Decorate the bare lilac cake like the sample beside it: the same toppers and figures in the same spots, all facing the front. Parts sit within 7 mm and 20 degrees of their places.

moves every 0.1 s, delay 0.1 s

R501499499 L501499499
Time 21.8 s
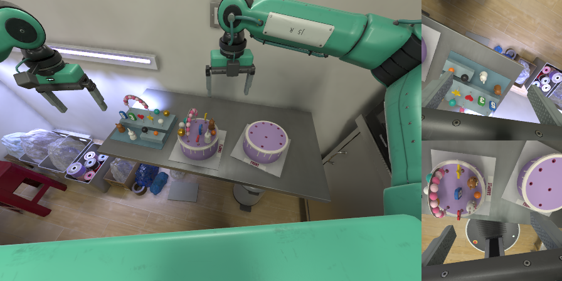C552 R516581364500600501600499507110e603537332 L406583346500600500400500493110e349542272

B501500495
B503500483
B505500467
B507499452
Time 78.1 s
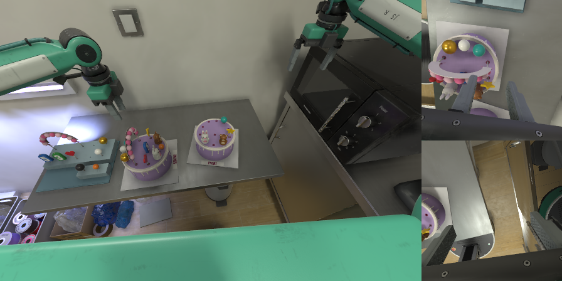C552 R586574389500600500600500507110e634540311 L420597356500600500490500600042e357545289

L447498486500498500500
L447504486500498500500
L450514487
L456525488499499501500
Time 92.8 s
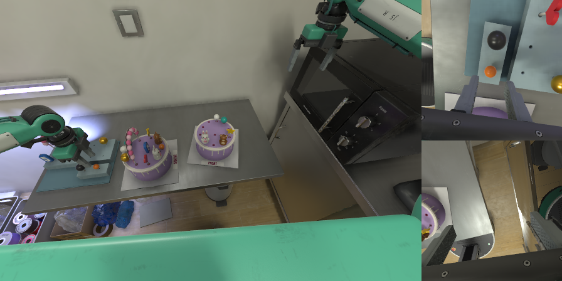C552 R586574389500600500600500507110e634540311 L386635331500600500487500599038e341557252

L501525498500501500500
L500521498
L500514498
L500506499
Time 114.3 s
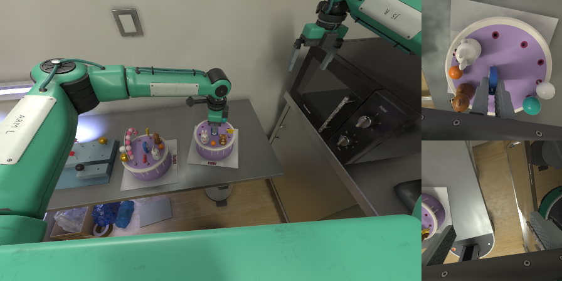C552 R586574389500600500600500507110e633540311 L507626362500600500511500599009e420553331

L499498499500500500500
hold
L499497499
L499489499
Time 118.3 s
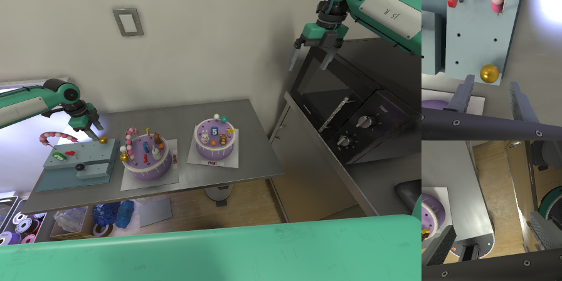C552 R586573389500600500600500507110e634540311 L382634363500600500486500599050e350557277

L501517497
L501520497e503503506
L501518498e503503505
L501511499
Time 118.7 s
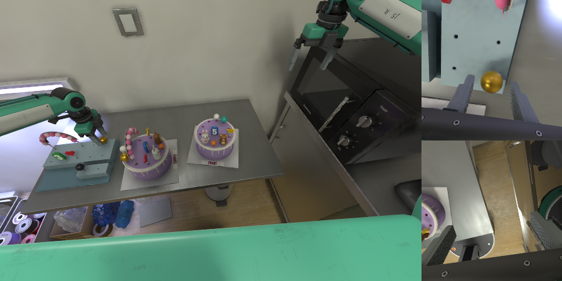C552 R586573389500600500600500507110e634540311 L382642362500600500486500599050e350558278

L501505499
L500501499
hold
L500499499500500500474
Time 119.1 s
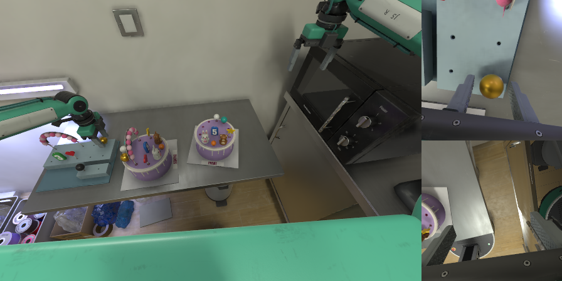C552 R586574389500600500600500507110e634540311 L382645363500600500486500599050e350560279

hold
hold
hold
hold
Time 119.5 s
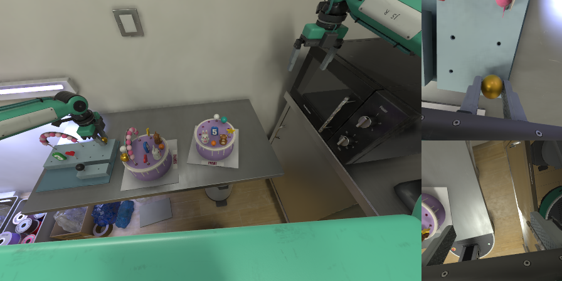C552 R586574389500600500600500507110e634540311 L382645363500600500486500599028e350560279

hold
hold
L501499499
L502499499
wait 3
L501493499
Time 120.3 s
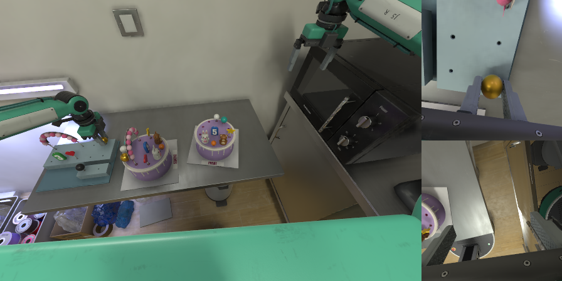C552 R586574389500600500600500507110e634540311 L382645363500600500486500599028e351560279

L501486499
L501475499
L500466499
L500456499
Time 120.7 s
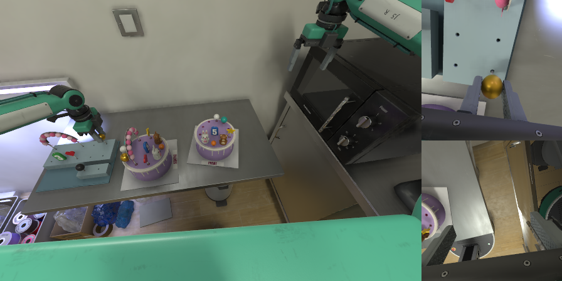C552 R586574389500600500600500507110e634540311 L383637363500600500486500599028e350558278

L500450499e499483497
L501447499e500482499
L501446500e501483500
L501447500
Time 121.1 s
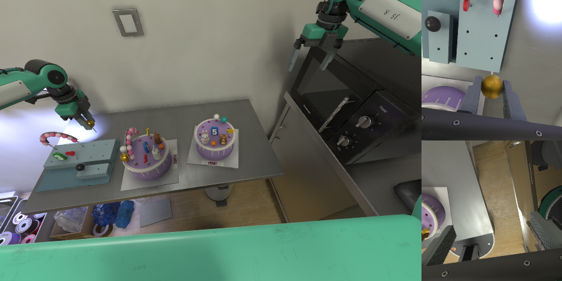C552 R586574389500600500600500507110e634540311 L383615363500600500486500599028e349551275

L503448500
L510449500
L520453502
L533464505e512482518
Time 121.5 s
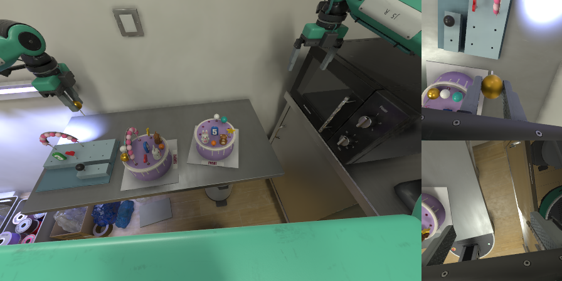C552 R586573389500600500600500507110e634540311 L386592363500600500486500599028e349545275

L543475507500501500500
L549486508500502500500
L552496508500502499500
L552502507500503499500e521495529
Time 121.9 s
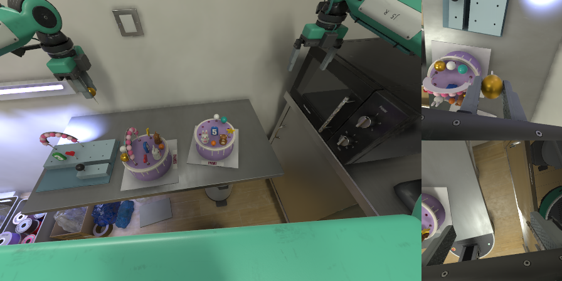C552 R586574389500600500600500507110e633540311 L405583366500600500488500599028e355539285

L551505507500504500500e523495529
L551505508501504500500e526498531
L552505508500504500500e527497529
L552505507500505499500
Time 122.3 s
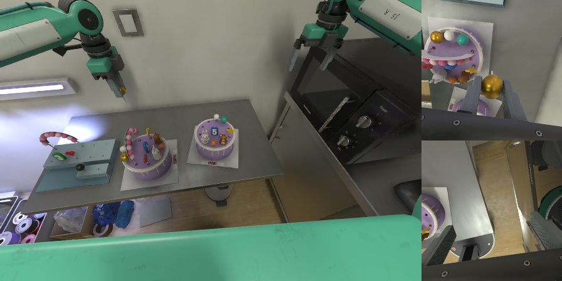C552 R586574389500600500600500507110e634540311 L428585370500600500494500600028e365537297

L551504507501505499500
L550505508501505500500
L551505508500505500500e537499528
L551504508500505500500e539498526
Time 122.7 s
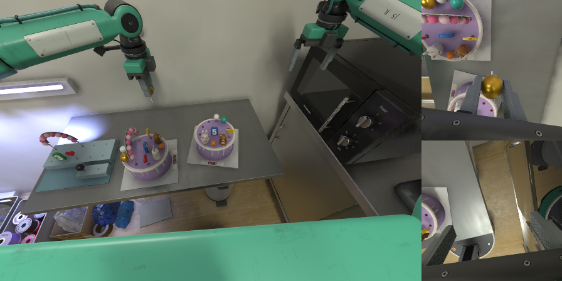C552 R586574389500600500600500507110e634540311 L451588374500600500502500600028e378536310

L551504507501505500500e539501524
L551505507501504500500e541503523
L550506507500503499500e542504521
L549510507500503499500e543506519
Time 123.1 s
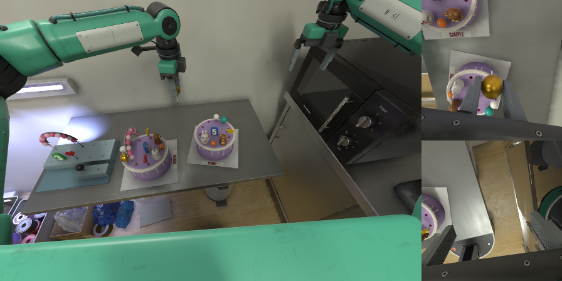C552 R586574389500600500600500507110e633540311 L474590377500600500509500600028e396536320

L547516507e543510517
L543524507501501500500e541515515
L536532505e535520512
L525539503e525522508
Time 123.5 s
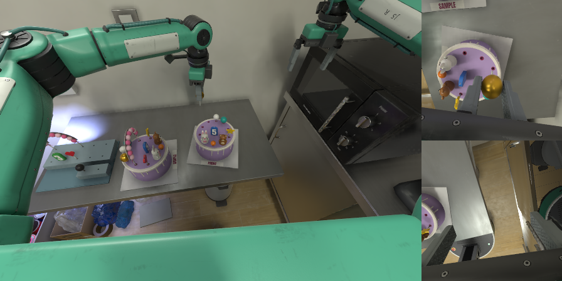C552 R586574389500600500600500507110e633540311 L495600381500600500511500599028e414540328

L514543502e518523506
L506535500
L501523499
L499511499
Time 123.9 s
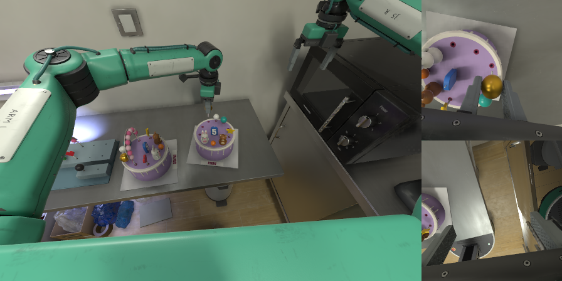C552 R586574389500600500600500507110e633540311 L501616381500600500511500599028e422548331

hold
hold
hold
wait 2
L498499498
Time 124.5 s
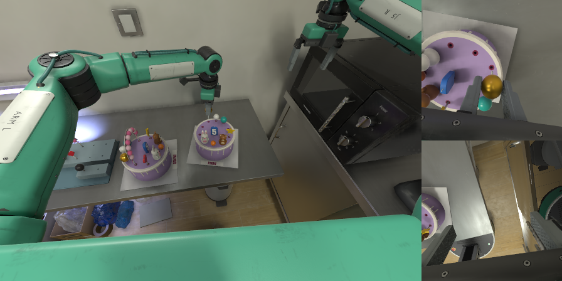C552 R586574389500600500600500507110e633540311 L501618382500600500511500599028e422550331

hold
hold
hold
L499505499
L500511499
